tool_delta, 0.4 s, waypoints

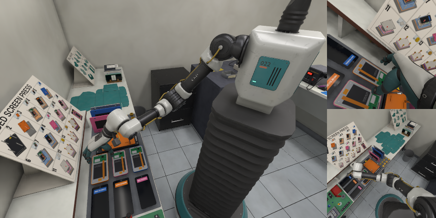R -275 614 438, -2 100 -1, -95 -2 -31, 84, tips 15 -3 124, 24 96 125, 6 97 125, -10 40 66, -22 39 59. Base. Camera 702, 2 60 80, 100 -3 0

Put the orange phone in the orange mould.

R502517570500500500500t500500500i500501500m500500500r500500500l501500499 B500500500
